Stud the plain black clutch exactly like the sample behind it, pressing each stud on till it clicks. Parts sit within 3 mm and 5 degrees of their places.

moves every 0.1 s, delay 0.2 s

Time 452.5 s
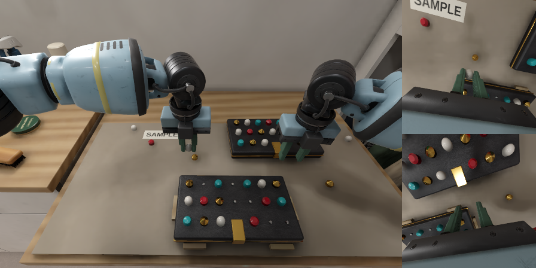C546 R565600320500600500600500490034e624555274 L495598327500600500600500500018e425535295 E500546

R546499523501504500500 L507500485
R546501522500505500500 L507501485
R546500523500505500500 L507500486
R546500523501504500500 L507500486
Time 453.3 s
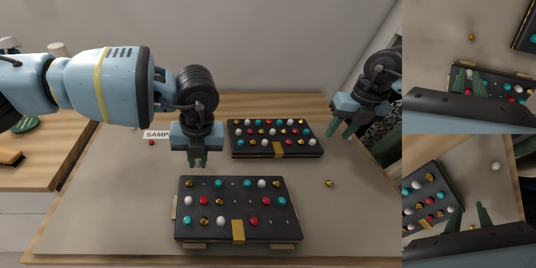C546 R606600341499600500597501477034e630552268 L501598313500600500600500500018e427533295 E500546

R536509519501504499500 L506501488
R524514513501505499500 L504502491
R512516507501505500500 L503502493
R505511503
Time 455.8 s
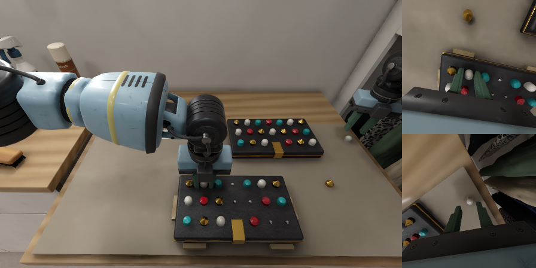C546 R628607352500600500594500466034e623552275 L505607305500600500600500500025e430538296 E500546

L500491500
L500497500
hold
L500500500500500500475
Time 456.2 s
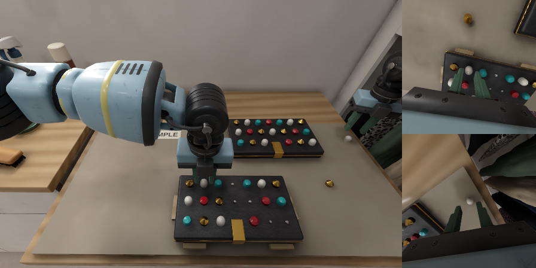C546 R628607352500600500594500466034e623552275 L505602306500600500600500500025e430535296 E500546

L500501500
hold
L500501500
L500502500
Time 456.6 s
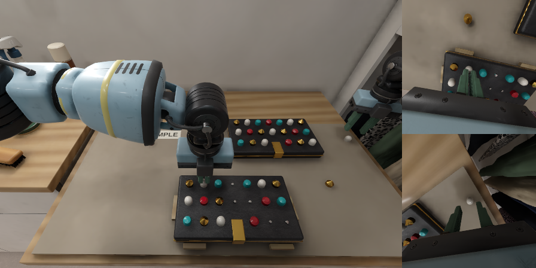C546 R628607352500600500594500466034e623552275 L505602306500600500600500500000e430535296 E500546

L500504500
L500507500e501500500
L500511500
L499513500
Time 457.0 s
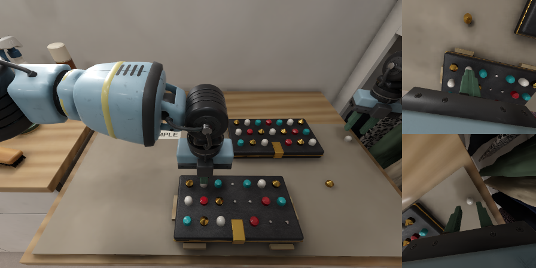C546 R628607352500600500594500466034e623553275 L505602306500600500600500500000e430535296 E500546

hold
hold
L494500505
L487489512499500500534
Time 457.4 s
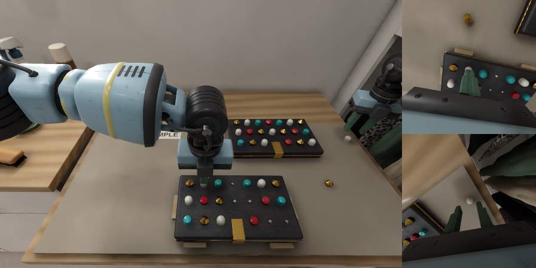C546 R628607352500600500594500466034e623553276 L505603306500600501600500500000e430535296 E500546

L476486524
L466490532
L461496535
L462499536
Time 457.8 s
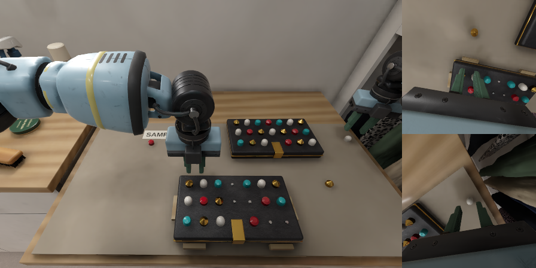C546 R628607352500600500594500466034e623552275 L499599311500600500600500500021e424534295 E500546

L462500537
L462500537
L461500536501500501500e486500495
L462500536e491500497
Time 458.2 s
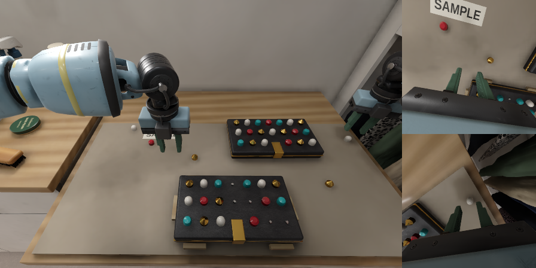C546 R628607352500600500594500466034e623552275 L480598329501600499600499500034e414535292 E500546

L462499537e494501498
L462500537
L462500537
L462501536
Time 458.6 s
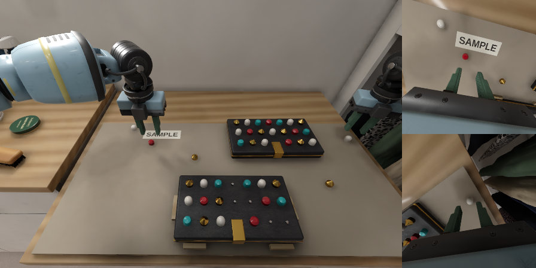C546 R628607352500600500594500466034e623552275 L462598345500600500600500500034e409536291 E500546

L465505534
L470510530
L479514521
L490516511
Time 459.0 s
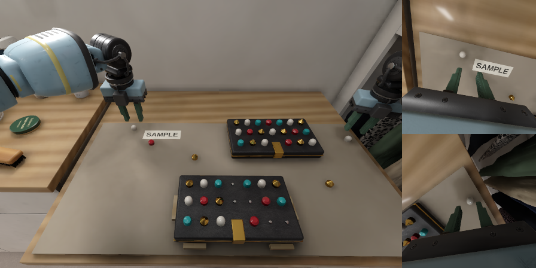C546 R628607352500600500594500466034e623552275 L446600360500600499600500500034e411539292 E500546

L496511504
hold
hold
L501500500
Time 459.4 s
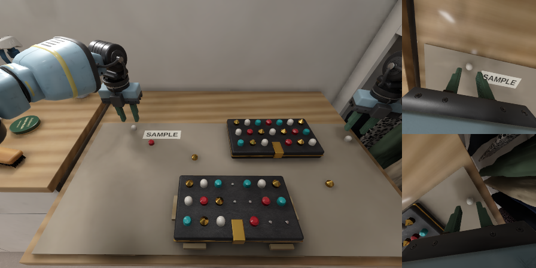C546 R628607352500600500594500466034e623552275 L442605364500600499600500500034e414543293 E500546

hold
hold
L501509500
L501518500
L500522500
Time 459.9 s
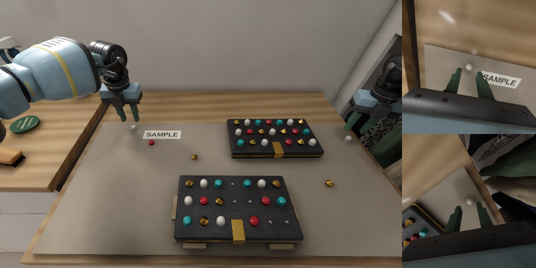C546 R628607352500600500594500466034e623552275 L442605364500600500600500500034e414543293 E500546

L500519500
L500514500
L500509500
L500505500501500500500
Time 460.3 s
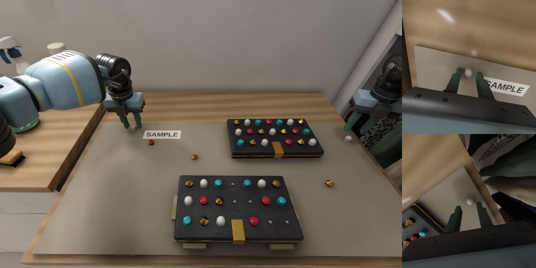C546 R628607352500600500594500466034e623552275 L442614364500600499600500500034e415547293 E500546

hold
hold
hold
L500499500500500500466
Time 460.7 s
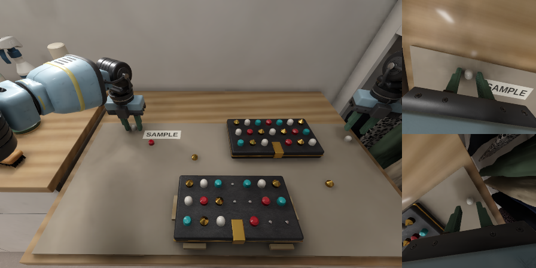C546 R628607352500600500594500466034e623552275 L442616364500600500600500500034e415548293 E500546

hold
L500500500
hold
L500498500
L501483499
